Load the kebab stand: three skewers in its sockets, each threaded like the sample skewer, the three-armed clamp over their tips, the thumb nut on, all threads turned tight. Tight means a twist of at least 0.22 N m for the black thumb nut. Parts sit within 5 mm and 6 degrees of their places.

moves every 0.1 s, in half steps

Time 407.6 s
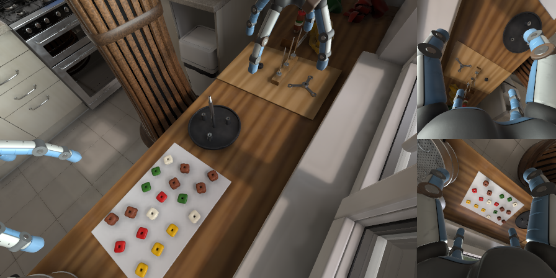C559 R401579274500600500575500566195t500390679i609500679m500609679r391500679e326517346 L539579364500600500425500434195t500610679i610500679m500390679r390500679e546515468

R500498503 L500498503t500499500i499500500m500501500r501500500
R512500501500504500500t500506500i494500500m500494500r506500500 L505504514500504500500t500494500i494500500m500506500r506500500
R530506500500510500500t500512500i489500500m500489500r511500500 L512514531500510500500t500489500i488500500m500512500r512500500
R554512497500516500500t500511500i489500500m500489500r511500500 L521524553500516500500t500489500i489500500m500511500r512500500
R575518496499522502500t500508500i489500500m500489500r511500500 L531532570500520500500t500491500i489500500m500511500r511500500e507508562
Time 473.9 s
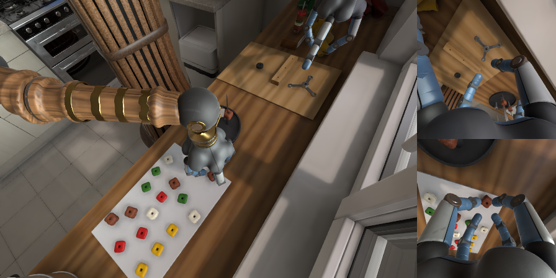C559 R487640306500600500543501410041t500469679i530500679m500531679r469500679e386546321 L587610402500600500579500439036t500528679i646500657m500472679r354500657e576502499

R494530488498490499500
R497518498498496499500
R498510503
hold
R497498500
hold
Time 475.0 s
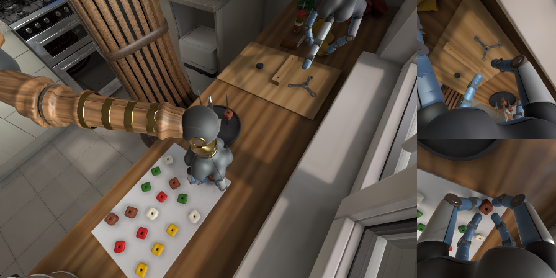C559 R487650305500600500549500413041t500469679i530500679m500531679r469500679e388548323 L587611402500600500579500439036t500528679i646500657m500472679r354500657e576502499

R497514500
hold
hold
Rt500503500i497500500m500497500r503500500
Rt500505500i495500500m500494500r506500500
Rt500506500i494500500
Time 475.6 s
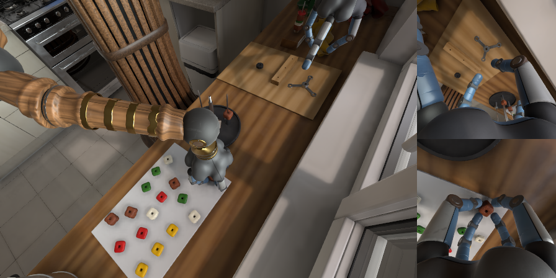C559 R487652305500600500549500413034t500473679i527500679m500527679r473500679e388549324 L587610402500600500579500439036t500528679i646500657m500472679r354500657e576502499

Rt500505500i494500500m500494500r506500500
Rt500504499i495500498m500494498r506500498
Rt500506496i491500495m500490495r510500495
R496496502t500507496i490500494m500490494r510500494
R498476503500496500500t500505497i493500496m500492496r508500496
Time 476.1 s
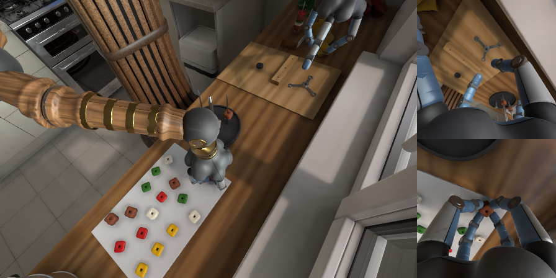C559 R486651305500600500550500413026t500477678i523500678m500523678r477500678e388549324 L587611402500600500579500439036t500528679i646500657m500472679r354500657e576502499

R498452506500490500500t500506497i491500496m500491495r510500495e497476483
R496434522500482500500t500507497m500490495e489468477
R494422542500472500500e487468478
R494416552500466500500i490500496e487466478
R493414557502466501500e491464479
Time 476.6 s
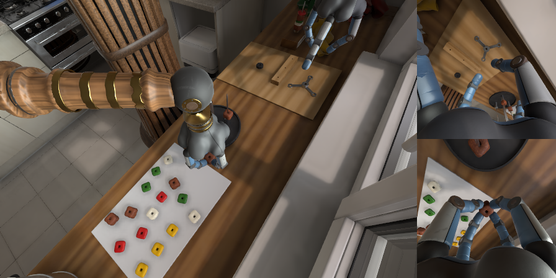C559 R485631314501600499569499427026t500477678i523500678m500523678r477500678e382541318 L586610402500600500579500439036t500528679i646500657m500472679r354500657e576502499

R494416562502466501500e498464479
R495418561502464501500e501464481
R496428564502464501500e507466483
R494436570502466501500
R492448576502466501500
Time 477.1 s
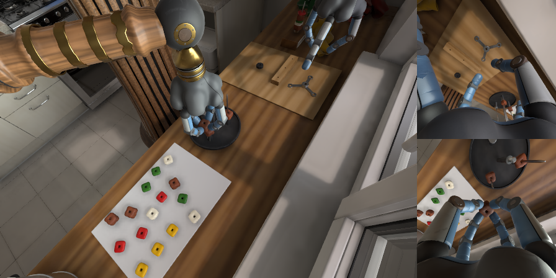C559 R484611332501600499589499454026t500477678i523500678m500523678r477500678e381532313 L587611402500600500579500439036t500528679i646500657m500472679r354500657e576502499

R494458580502464501500
R493470584502464501500
R492480586502466501500e527488497
R493490584502468501500e533490499
R493498577502472501500
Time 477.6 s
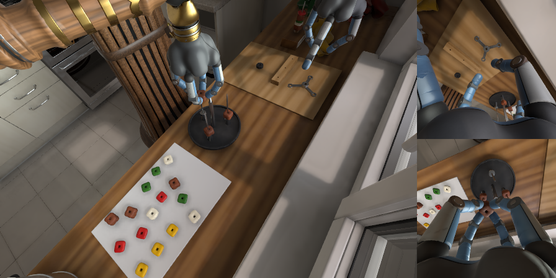C559 R482605355501600499599499484026t500477678i523500678m500523678r477500678e386528312 L587611402500600500579500439036t500528679i646500657m500472679r354500657e576501499

R494504562502478501500
R493506547502484501500
R495504531500488500500
R496502519
R496500509503498500500
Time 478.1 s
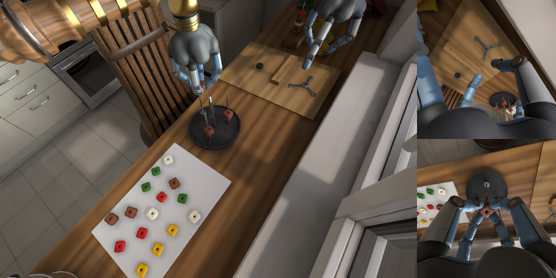C559 R482607365500600500600500496026t500477678i523500678m500523678r477500678e391530313 L587611402500600500579500439036t500528679i646500657m500472679r354500657e576502499

hold
Ri490499495m499491496r510499495
R497498500500500500500
hold
hold
hold
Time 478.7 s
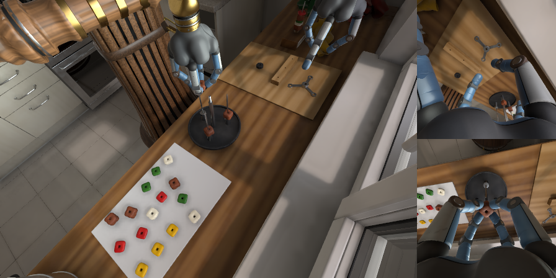C559 R482607365500600500600500496026t500477678i522500678m500523678r477500678e391530313 L587611402500600500579500439036t500528679i646500657m500472679r354500657e576502499

R494500501
R492502504
R490502507
R489502509
R490504507
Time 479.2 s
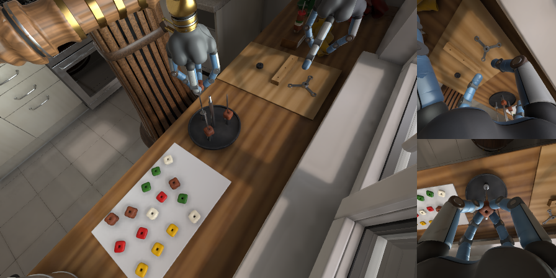C559 R480607367500600500600500496026t500477678i522500678m500523678r477500678e390531314 L587611402500600500579500439036t500528679i646500657m500472679r354500657e576502499

R492506507
R492506507
R491506506
R492506504
R495508504
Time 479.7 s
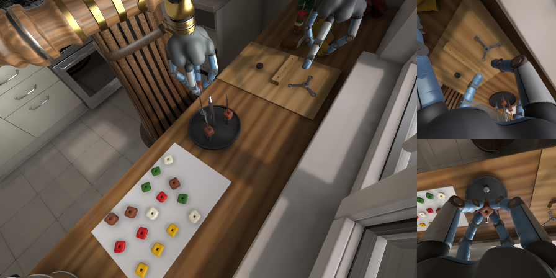C559 R479610368500600500600500496026t500477678i522500678m500523678r477500678e389532314 L587611402500600500579500439036t500528679i646500657m500472679r354500657e576502499

R496510502
R497510500
R497510500i491498495r510501495
R497506500
hold
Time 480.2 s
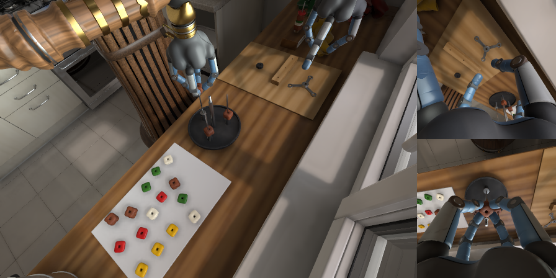C559 R479612368500600500600500496026t500477678i522500678m500523678r477500678e389533315 L587611402500600500579500439036t500528679i646500657m500472679r354500657e576502499

hold
R497524500e503504502
R497550500
R497574500
R497588500
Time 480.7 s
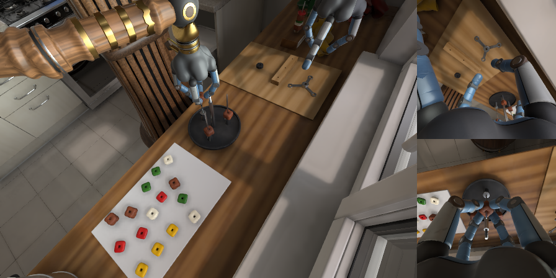C559 R479625368500600501600500496026t500477678i523500678m500523678r477500678e389537317 L587611402500600500579500439036t500528679i646500657m500472679r354500657e576502499

R497586500498500499500e503534520
R497572500e505526516
R497552500e502520514
R496534502e500514510
R496516499
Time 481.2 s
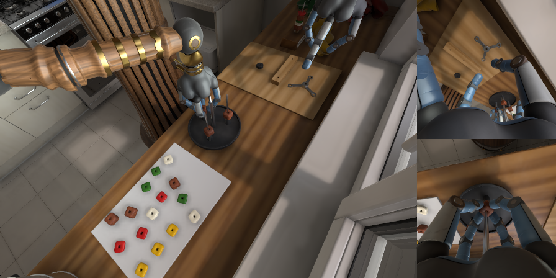C559 R479641368500600500600500497026t500477678i523500678m500523678r477500678e389544321 L587611402500600500579500439036t500528679i646500657m500472679r354500657e576501499

hold
R497498500
hold
Ri492499497m500492497r509499496
R497500500t500503499i497500499m500497499r504500499
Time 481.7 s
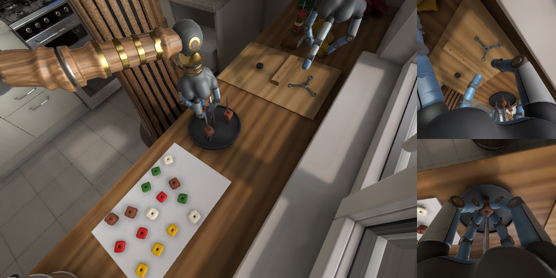C559 R479641368500600500600500497026t500477678i523500678m500523678r477500678e389545321 L587611402500600500579500439036t500528679i646500657m500472679r354500657e576502499

Rt500499500i501500500m500501500r499500500
Rt500499500
R497498500t500498499i501500499m500502499r498500499
Rt500498500i502500500m500502500r498500500
R497494500t500495500i505500500m500505500r495500500
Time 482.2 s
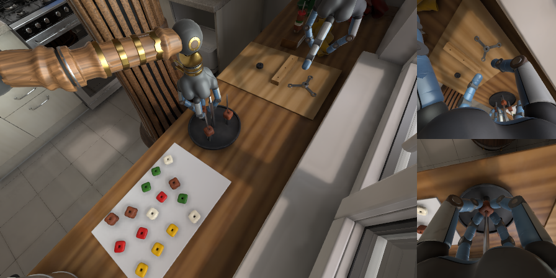C559 R479641368500600500600500497032t500474678i525500678m500526678r474500678e389545321 L587611402500600500579500439036t500528679i646500657m500472679r354500657e576502499

R497476500
R497454500i504500500m500504500
R497428500
R498406499t500499500e507460478
R497404500r499500500e509456477
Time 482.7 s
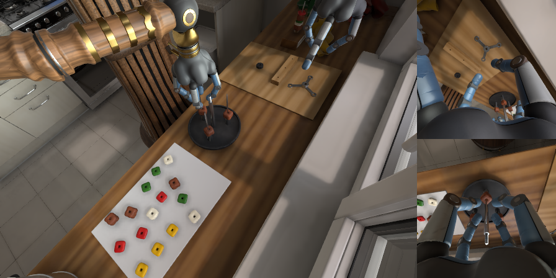C559 R479623368501600500600499496041t500470678i530500678m500530678r470500678e388539317 L587610402500600500579500439036t500528679i646500657m500472679r354500657e576502499

R497414500e509462481
R491436491502496501500
R484458481502494501500
R467478461500492500500
R452494440500490500500
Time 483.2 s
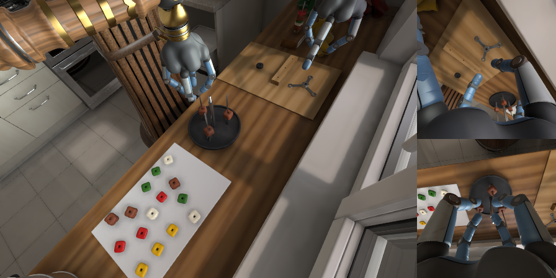C559 R474610362501600500600499502041t500469678i530500678m500530678r469500679e384530313 L587611402500600500579500439036t500528679i646500657m500472679r354500657e576501499

R440514429500490500500e428476487
R438534422500490500500e424480492
R441548425500490500500e430490498
R443556429500490500500
R446562431499490502500
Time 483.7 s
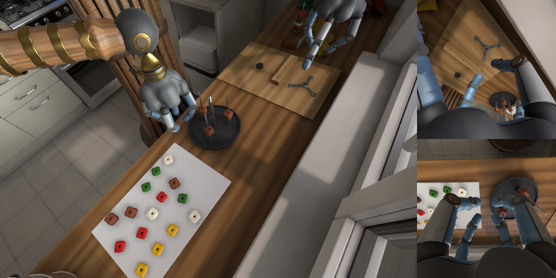C559 R458623341500600500599500512041t500469678i530500678m500530678r469500679e363526311 L586610402500600500579500439036t500528679i646500657m500472679r354500657e576502499

R447564434499490502500
R448564435500492500500
R450560439500492500500e464502508
R461554452498492499500e478502506
R470546466498494499500
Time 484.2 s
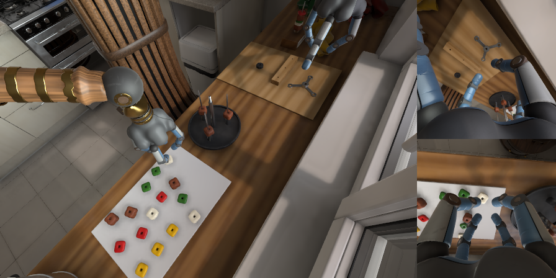C559 R446640325500600500598500520041t500469678i530500678m500530678r469500679e351527313 L586610402500600500579500439036t500528679i646500657m500472679r354500657e576502499

R483534483
R495524494498498499500
R498512499
R499504502
hold
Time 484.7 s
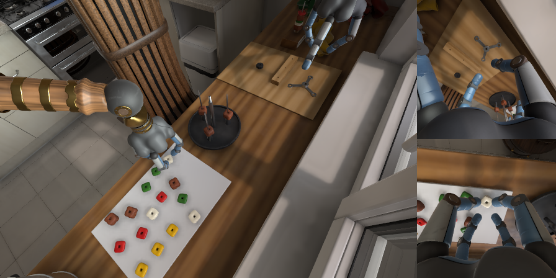C559 R445645323500600500598500521041t500469678i530500678m500530678r469500679e350529314 L586610402500600500579500439036t500528679i646500657m500472679r354500657e576502499

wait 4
R499498502
hold
R499498502
hold
R499498502
R499504502500502500500t500499500i501500500m500501500r499500500
R499516502500504500500
R499528502500506500500
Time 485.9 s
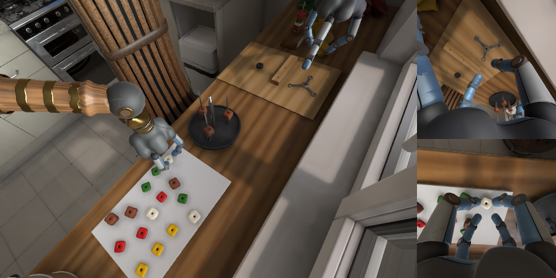C559 R445647323500600500598500519043t500468678i531500678m500531678r469500679e351531315 L586610402500600500579500439036t500528679i646500657m500472679r354500657e576502499

R499534502500506500500
R497532500500504500500
R497524500
R499516502
R499506502
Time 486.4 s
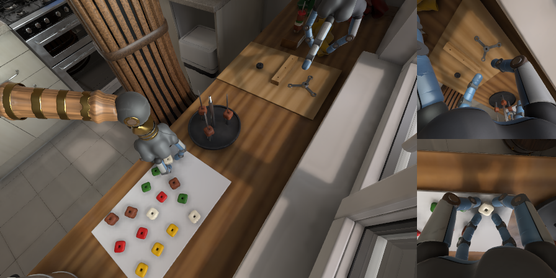C559 R445654323500600500599500517043t500468678i531500678m500531678r469500678e352536317 L586610402500600500579500439036t500528679i646500657m500472679r354500657e576502499

Ri500500501
Rt500501500i499500500m500498500r502500500
Rt500504499i494500498m500494498r506500498
Rt500506497i491500496m500490496r510500496
Rt500507498i490500496m500490496r510500496
R499492502500502500500t500505498
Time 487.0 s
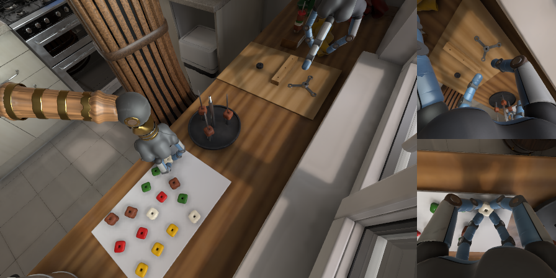C559 R445654323500600500599500517028t500475676i524500676m500522675r476500676e352536317 L586611402500600500579500439036t500528679i646500657m500472679r354500657e576502499

R499472502500506500500i495500498e500486493
R503454502500514500500i495500498r505500498e499482492
R514444508500524500500m500496498e504490495
R525442513500532500500e511502498
R534442515500536500500e520504497
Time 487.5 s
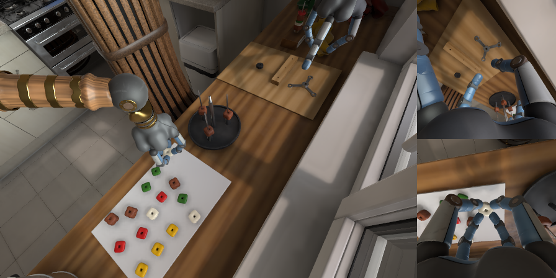C559 R450640325500600500600500495028t500475676i523500676m500522675r477500676e352533316 L586610402500600500579500439036t500528679i646500657m500472679r354500657e576502499

R537442517500536500500
R537442517500536500500
R537440520500538500500
R540436520500538500500
R542434521500536500500e542500494
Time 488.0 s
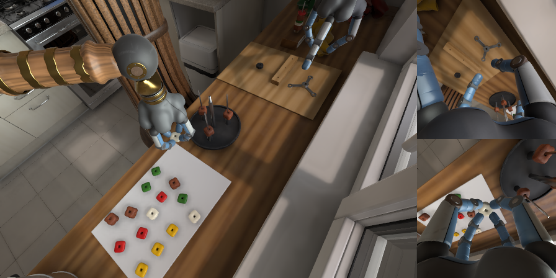C559 R461623330500600500592500460028t500475676i523500676m500522675r477500676e357535316 L586610402500600500579500439036t500528679i646500657m500472679r354500657e576502499

R546436521500536500500e549498491
R548440523500536500500
R546450521500536500500
R543460519500536500500
R540470520500536500500
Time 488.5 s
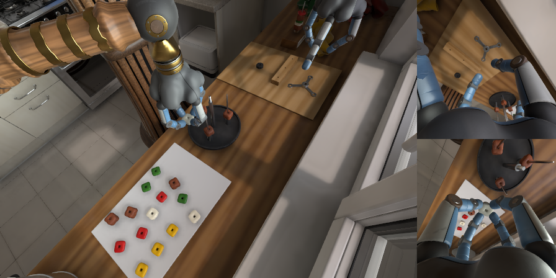C559 R474609335500600500572500431028t500475676i523500676m500522675r477500676e370536315 L587611402500600500579500439036t500528679i646500657m500472679r354500657e576502499

R539480518500536500500
R534490518500534500500e542512506
R529498514500528500500
R522502511498522499500
R514504508500518497500
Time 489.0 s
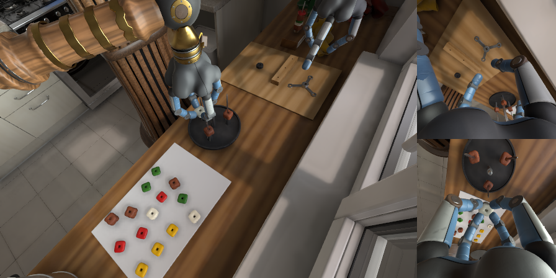C559 R482608339500600500550500414028t500475676i523500676m500522675r477500676e380540317 L587611402500600500579500439036t500528679i646500657m500472679r354500657e576502499

R506502505500510497500
R500502503500504500500
R499500502500502500500
hold
hold
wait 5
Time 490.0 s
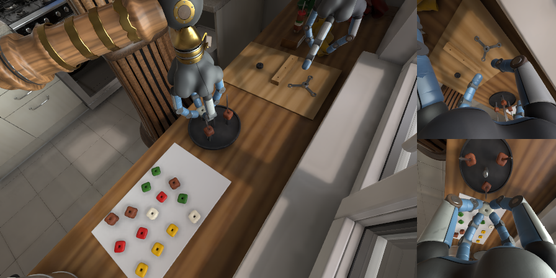C559 R483609340500600500547500412028t500475676i523500676m500522675r477500676e381541318 L587611402500600500579500439036t500528679i646500657m500472679r354500657e576502499

hold
R496498499
Rm500497499
hold
R497500500
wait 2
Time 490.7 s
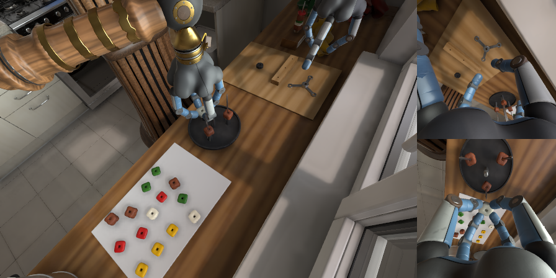C559 R483609339500600500547500412028t500475676i523500676m500522676r477500676e381541318 L587611402500600500579500439036t500528679i646500657m500472679r354500657e576502499

R498500503
R499502509
R499502512
R500504510
R500504510
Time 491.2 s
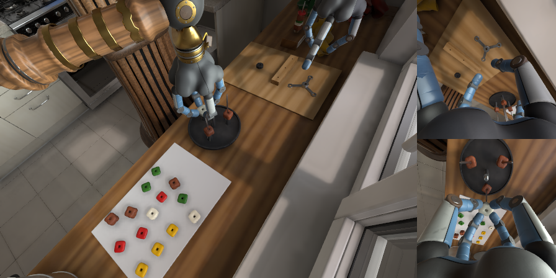C559 R484610342500600500547500412028t500475676i523500676m500522676r477500676e382542319 L587611402500600500579500439036t500528679i646500657m500472679r354500657e576502499

R500506510i495501498
R500506507
R500506507m500496498
R499506504i495500498
R498508503
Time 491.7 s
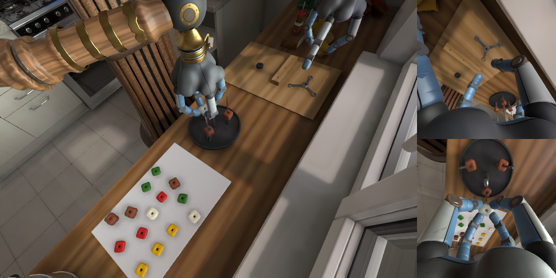C559 R484612343500600500547500412028t500475676i523500676m500522676r477500676e383543320 L587611402500600500579500439036t500528679i646500657m500472679r354500657e576502499

R497510500
R497510500
R497508500
R497504500
hold
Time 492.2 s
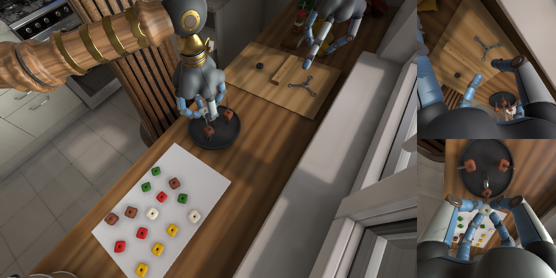C559 R484614343500600500547500412028t500475676i523500676m500522676r477500676e382545320 L587611402500600500579500439036t500528679i646500657m500472679r354500657e576502499

hold
R497518500r505501498e504500501
R497540500e502508507
R497560500e502520514
R497570500e503526517
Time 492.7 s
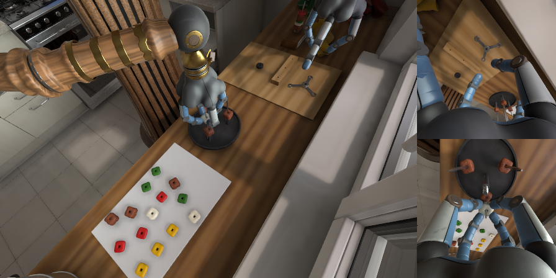C559 R484625344500600500547500412028t500475676i523500676m500522676r477501676e382547322 L587611402500600500579500439036t500528679i646500657m500472679r354500657e576501499

R496568502e503526517
R496556502e504520515
R497540500
R497526500
R496514502
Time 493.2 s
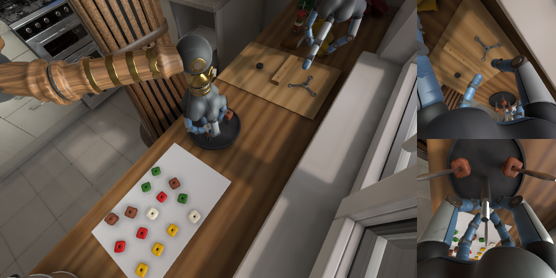C559 R484637344500600500547500412028t500475676i523500676m500522676r477501676e382552325 L587611402500600500579500439036t500528679i646500657m500472679r354500657e576502499

hold
hold
hold
Rt500501500i497500499m500498499r502500499
R497500500t500499500i499500500m500499500r501500500
Ri501500500m500501500r499500500
